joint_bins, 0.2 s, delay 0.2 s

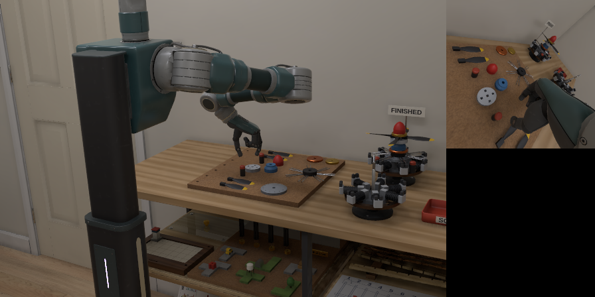R joints 74 29 -100 108 48 -109 141, 480 -89 106, -1 -1 -100, 50 -86 1, 25, tips 15 19 125, 15 75 125, 6 43 74, -10 40 66, -22 39 60. Torso joints 778. Base. Camera -1105 -952 695, 82 49 -30, 50 -86 -5

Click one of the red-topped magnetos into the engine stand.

124 125 126 122 124 132 125 66 128 128 128 128 128 128 128 128 128 128 128 128 128 128 128 128 128 128 128
